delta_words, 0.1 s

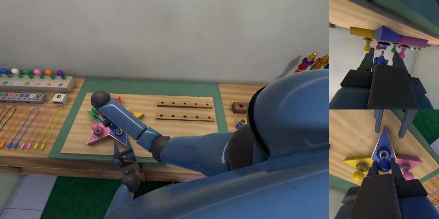R -257 703 371, -1 100 0, -70 0 -71, 37. L -224 756 294, -38 31 87, -92 0 -39, 54. Base. Camera 1617, 0 83 56, 100 0 0

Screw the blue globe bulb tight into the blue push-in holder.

R down 2 close 9 L right 0 B500500500
